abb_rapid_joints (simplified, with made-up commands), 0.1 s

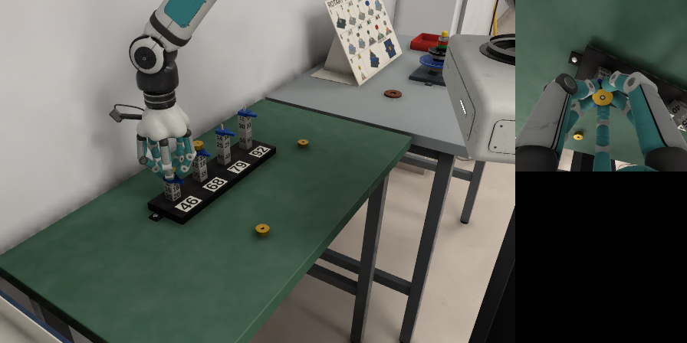R joints 1 60 80 -1 40 141, 670 -24 92, 0 0 -100, -78 -63 -1, 21, tips 0 -17 146, 17 -9 146, 14 15 146, -8 16 146, -16 -4 146. Torso joints 870. Base. Camera 295 741 599, 20 -83 -53, -97 -22 -2
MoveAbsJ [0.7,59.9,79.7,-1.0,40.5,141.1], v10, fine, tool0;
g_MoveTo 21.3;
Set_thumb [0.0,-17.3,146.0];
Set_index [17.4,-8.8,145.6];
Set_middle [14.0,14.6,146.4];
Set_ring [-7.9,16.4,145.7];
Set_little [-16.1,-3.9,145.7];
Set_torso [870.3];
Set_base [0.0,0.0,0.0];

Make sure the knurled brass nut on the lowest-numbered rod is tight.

MoveAbsJ [0.7,59.9,79.7,-0.9,40.4,143.0], v20, fine, tool0;
g_MoveTo 6.7;
Set_thumb [0.0,4.3,132.1];
Set_index [-9.6,8.1,124.6];
Set_middle [-8.0,-9.3,124.4];
Set_ring [6.0,-11.5,124.7];
Set_little [13.5,0.9,124.9];
